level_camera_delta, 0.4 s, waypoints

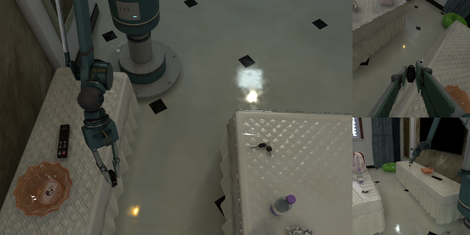R -236 1049 355, 16 79 -60, -86 -19 -48, 28. Camera 1288, 1 87 50, 100 -1 0

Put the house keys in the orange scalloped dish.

R351501479499522500490
